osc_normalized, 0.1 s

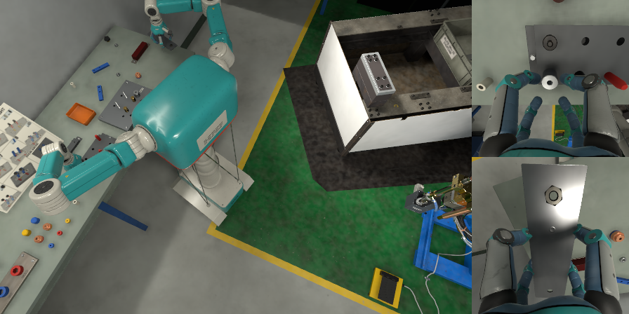R 497 -300 140, -1 0 -100, 72 70 -1, 53, tips 0 -35 123, 34 0 122, 0 32 122, -31 0 122. L 292 478 81, 0 -1 -100, 86 -51 1, 42, tips 0 28 123, 27 0 123, 0 -28 123, -27 0 123. Base. Camera -574 390 1298, 25 -31 -92, -79 -62 -1

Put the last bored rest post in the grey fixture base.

[0.000, 0.000, 0.000, 0.000, 0.000, 0.000, 0.40, 0.000, 0.000, 0.000, 0.000, 0.000, 0.000, 0.000, 0.000, 0.000, 0.000, 0.000, 0.000, -0.006, 0.002, -0.024, 0.000, 0.000, 0.000, 0.38, 0.000, 0.000, 0.000, -0.019, 0.000, -0.006, 0.000, 0.017, -0.006, 0.011, 0.000, 0.001, 0.000, 0.000, 0.000]
